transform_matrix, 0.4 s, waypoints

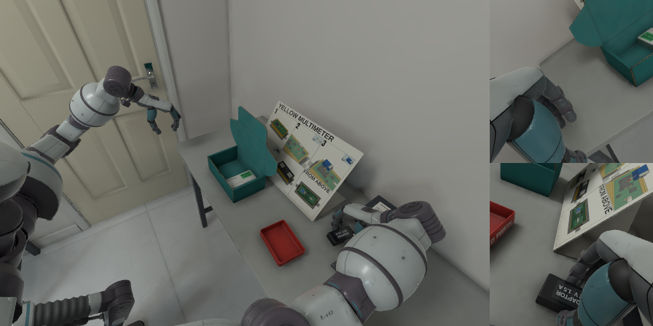R 951 -217 822, -16 2 -99, 14 99 0, 36, tips 22 29 153, 29 86 154, 6 86 154. L 546 476 964, 0 0 -100, -100 0 0, 47, tips 22 -24 153, 30 -91 155, 6 -91 154. Base. Camera 461 -401 1516, 35 64 -68, 88 -47 1
right matrix: -0.978 0.135 -0.161 0.951 0.133 0.991 0.025 -0.217 0.163 0.003 -0.987 0.822; gripper: 0.036; thumb: 0.022 0.029 0.153; index: 0.029 0.086 0.154; middle: 0.006 0.086 0.154
left matrix: 0.000 -1.000 -0.001 0.546 -1.000 0.000 -0.001 0.476 0.001 0.001 -1.000 0.964; gripper: 0.047; thumb: 0.022 -0.024 0.153; index: 0.030 -0.091 0.155; middle: 0.006 -0.091 0.154
base: 0.000 0.000 0.000

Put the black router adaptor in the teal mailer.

right matrix: -0.978 0.136 -0.161 0.951 0.133 0.991 0.025 -0.217 0.163 0.003 -0.987 0.869; gripper: 0.021; thumb: 0.025 0.059 0.145; index: 0.029 0.066 0.149; middle: 0.007 0.074 0.151
